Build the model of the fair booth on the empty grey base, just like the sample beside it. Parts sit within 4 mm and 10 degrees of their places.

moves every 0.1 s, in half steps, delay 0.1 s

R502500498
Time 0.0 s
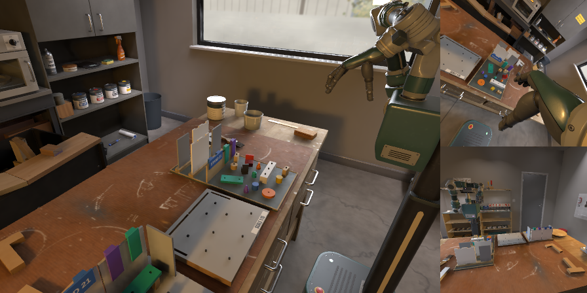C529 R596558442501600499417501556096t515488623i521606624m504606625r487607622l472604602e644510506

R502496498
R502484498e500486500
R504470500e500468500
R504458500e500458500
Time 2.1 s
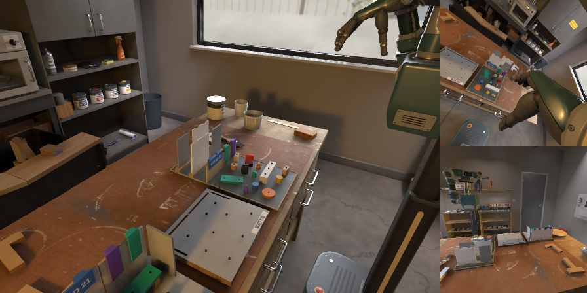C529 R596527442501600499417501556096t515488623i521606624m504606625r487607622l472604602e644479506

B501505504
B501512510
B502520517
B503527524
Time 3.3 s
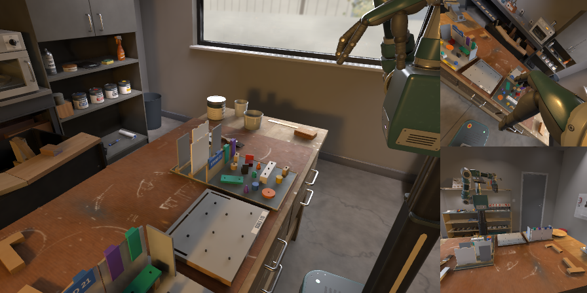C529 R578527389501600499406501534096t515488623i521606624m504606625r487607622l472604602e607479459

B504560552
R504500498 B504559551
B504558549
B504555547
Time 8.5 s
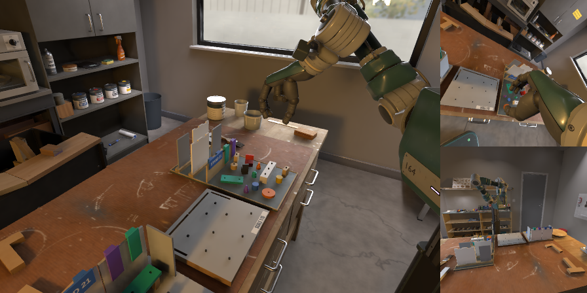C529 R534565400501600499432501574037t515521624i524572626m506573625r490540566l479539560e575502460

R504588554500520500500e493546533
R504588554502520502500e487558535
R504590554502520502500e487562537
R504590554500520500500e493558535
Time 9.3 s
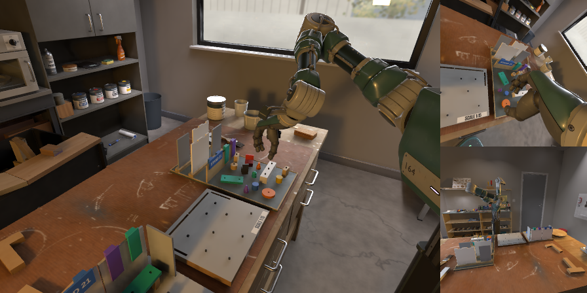C529 R535604425501600499457501590037t515521624i524572626m506573625r490540566l479539560e572529475

R504590554502520502500e517594535
R504590554502520500500e525586532
R504588554500520500500e530576526
R504588554500520502500e530562522
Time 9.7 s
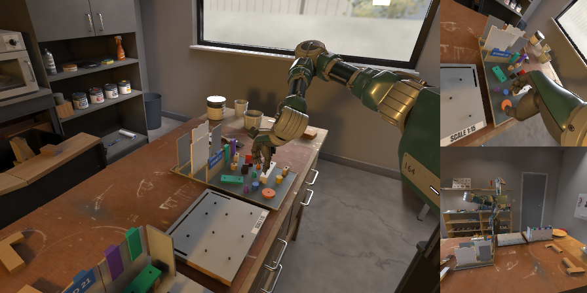C529 R535624437501600500472501596037t515521624i524572626m506573625r490540566l479539560e577547481

R504586552500520502500e525558516
R504580550500518502500
R503572544500516502500e519538507
R503554532500512500500e514532505
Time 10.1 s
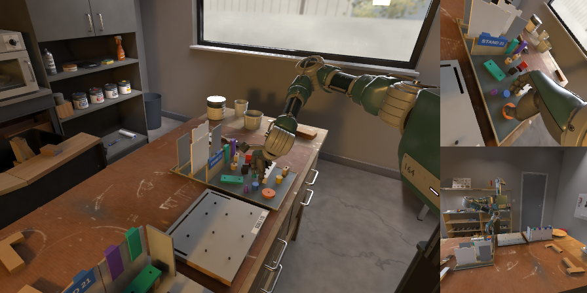C529 R535642449500600500486500599037t515521624i524572626m506573625r490540566l479539560e581557484

R504538522500510500500
R503518510
hold
hold
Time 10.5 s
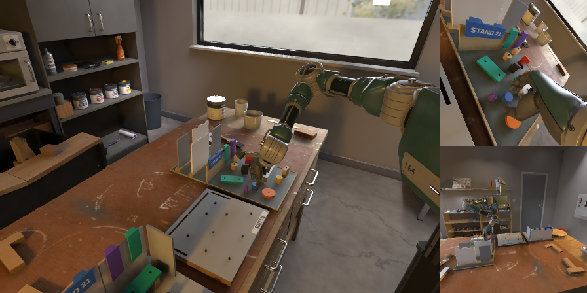C529 R536649454500600500491500600037t515521624i524572626m506573625r490540566l479539560e582560484

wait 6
R504498498
R504502500
R504506504
R502508504502502500500
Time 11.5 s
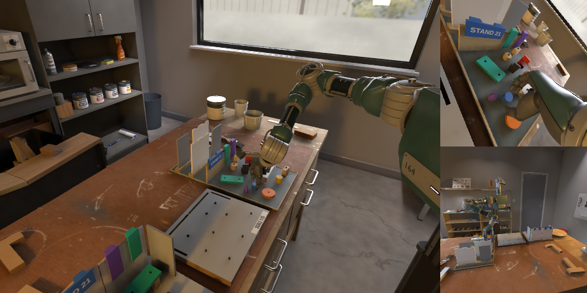C529 R536650454500600500491500600037t515521624i524572626m506573625r490540566l479539560e582560484

R502508502
R502508500
R504510500
R504510498
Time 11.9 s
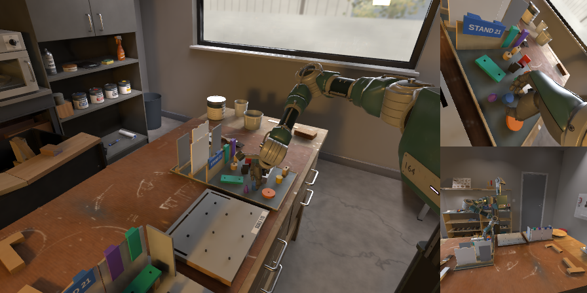C529 R536652455500600500492500600037t515521624i524572626m506573625r490540566l479539560e581561484

R502510498
R502508498
R502510498
R502510498
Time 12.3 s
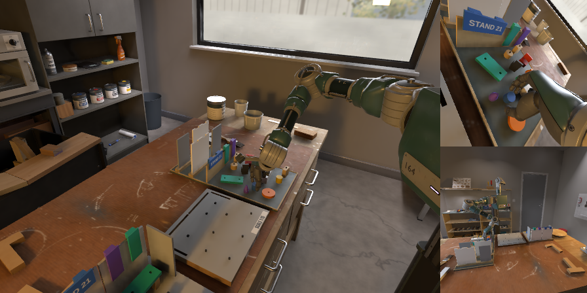C529 R536654455500600500492500600037t515521624i524572626m506573625r490540566l479539560e580562483

R502510498
R502508498
R502510498
R502510498e504510502
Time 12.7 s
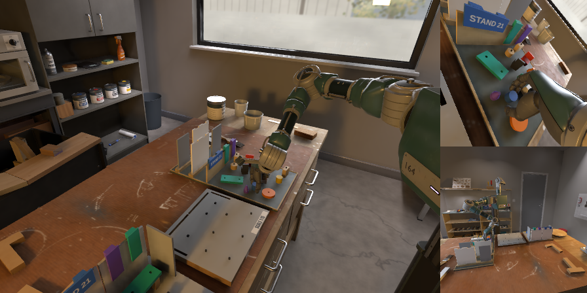C529 R536656455500600500492500600037t515521624i524572626m506573625r490540566l479539560e579563483

R502510498e506514502
R502508500
R502498500
hold
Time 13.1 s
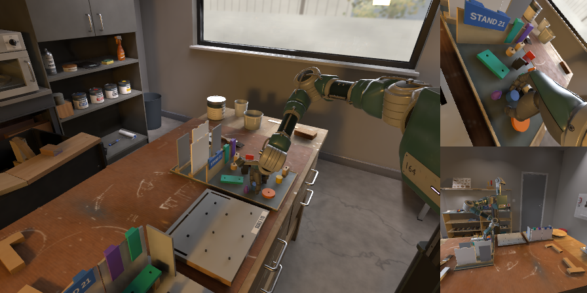C529 R536657455500600500492500600037t515521624i524572626m506573625r490540566l479539560e580564483

hold
hold
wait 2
R504492500t500506500i500494500m500495500
R504488500m500490500
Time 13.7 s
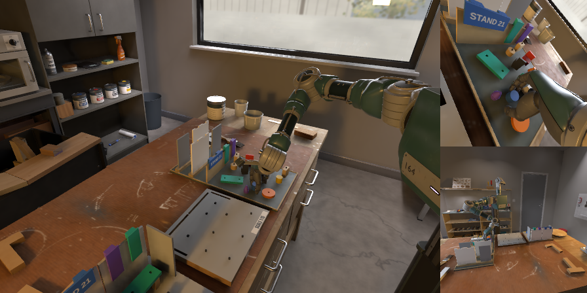C529 R536657455500600500492500600037t515521624i524572626m506573625r490540566l479539560e580565483

R502490498i500494500m500495500
Rt500504500i500495500m500495500
Rt500504500
Rt499500500i500498500m500499500
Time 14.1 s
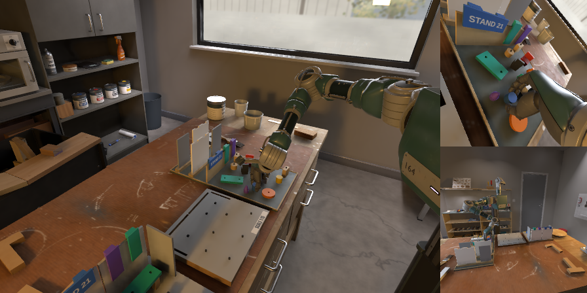C529 R536655455500600500492500600023t515527625i524565626m506565625r490540566l479539560e581564483

Rt500505499i500496499m500498499r500500499l500500499
Rt501511497i499494498m500496498r500500497l501500497
Rt502514496i499493498m499494498
Rr500500497l501501497
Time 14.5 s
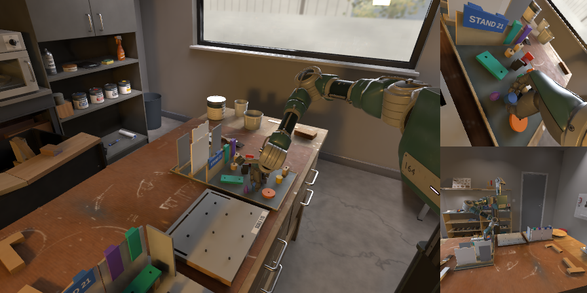C529 R536655455500600500492500600020t515528624i524564626m507564625r490540565l479539559e581564483

Rt501513496i499491497m500494498r500500497l501500497
Rl500500498
Rr500500497l500500498
Rt502513497i498492498r500501497l500500498
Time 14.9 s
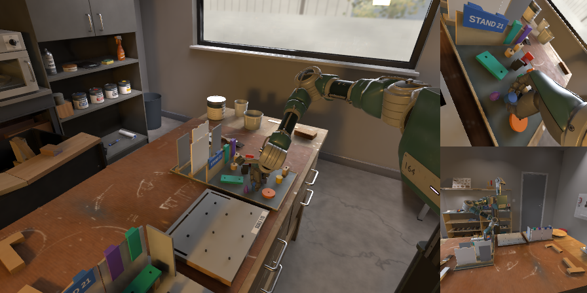C529 R536656455500600500492500600019t515529624i524563625m506562625r490540561l479539555e581564483

R502496498
R502484496500498500500r500501498l500501498
R499470490500496500500t501509498i499493498m500497499r500501498
R495462466500486500500e494488498
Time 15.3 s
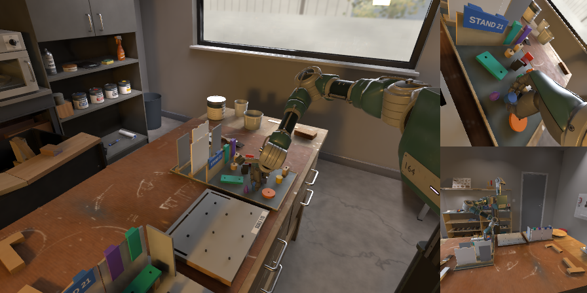C529 R536653454500600500491500600019t515529624i524564626m506562625r490541558l478540552e582563484

R489462441500474502500m500498499r500501499l500501499e479490492
R486470421502464502500t501509498i499494498e462498481
R485482409502460502500e450502474
R484492405502458502500r499501499e441506465
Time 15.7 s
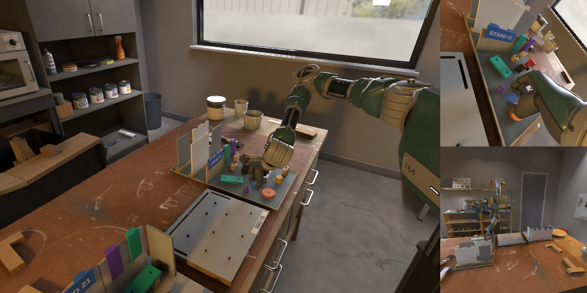C529 R533647441499600501471499596019t515529624i524564625m506562625r490542557l478541551e574562480

R485496407500458502500e447508466
R485500413500462502500i499493498r500501499e449508464
R488506425500466502500t502510497m500497499
R492512448500476502500
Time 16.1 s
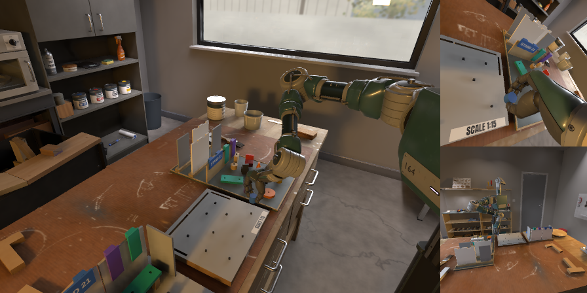C529 R530646424498600501447498585019t515529624i524564625m507562625r490542556l478541551e564564473

R498516470500488500500
R501512488500496500500
hold
Ri498493498
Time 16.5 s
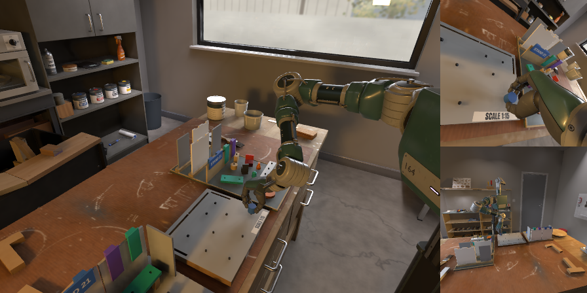C529 R528649417497600501437497578019t516529624i524564625m507562625r490543556l478541551e559566469

R502498498t502511497
Ri498492498
Rm500496499
hold
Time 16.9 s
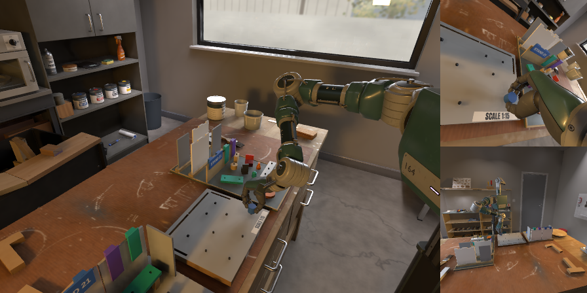C529 R528649417497600501437497578019t516529624i524564626m507562625r490543556l478541551e559566469

hold
R502500500
R500504500500500498500t501509498i499493498m500498499
R500508500
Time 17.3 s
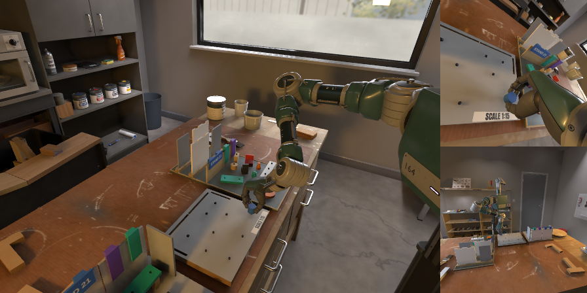C529 R528649417497600501437497578019t516529624i524564626m507562625r490543556l478541551e560566469

R500510498
R502510498
R502508498
R502506498
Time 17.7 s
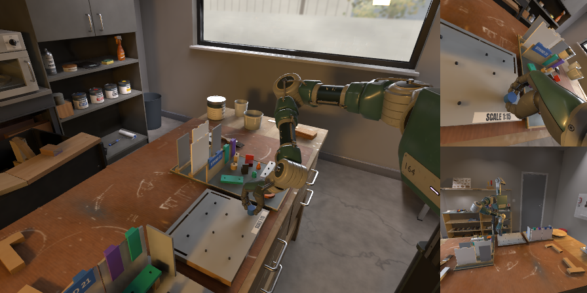C529 R528651417498600501437498578019t516529624i524564626m507562625r490543556l478541551e559567469

hold
hold
hold
hold
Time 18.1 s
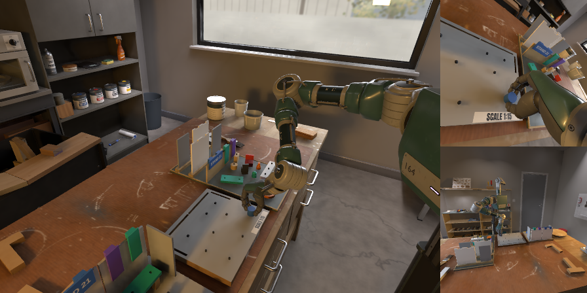C529 R528652417498600501437498578019t516529624i524564626m507562625r490543556l478541551e559568468

hold
R502500496
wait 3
Rt501505499i499496499m500499500
Rt501500500i500499500m500499500
Rt500499500i500501500m500501500
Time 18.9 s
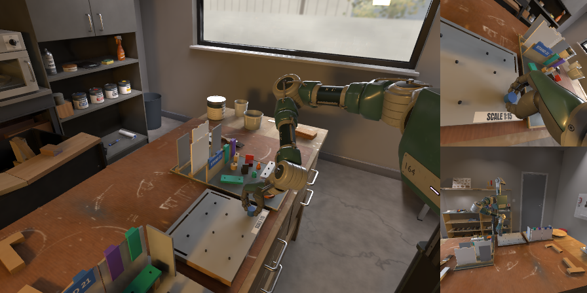C529 R528652417498600501437498578019t516529624i524564626m507562625r490543556l478541551e559568468

Rt500498500i500502500m500502500
Rt500498500i500502500m500503500
R502498498t500497500i500503500m500503500
R502498498t500492500i500509500m500509500r500500503l500500502
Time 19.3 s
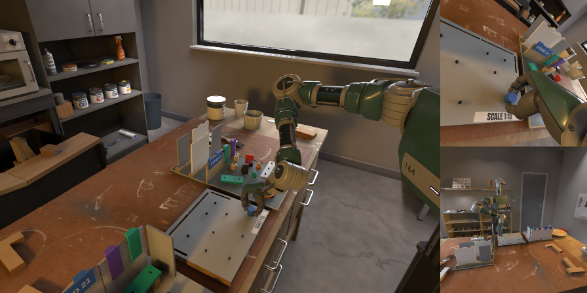C529 R528652417498600501437498578025t515526624i524566626m507565625r490543556l478541551e559568468

Rt500487500i500513499m500514500r500499504l500499503
Rt500490500r500498507l501498506
Ri500506500
Rr500500504l500500503
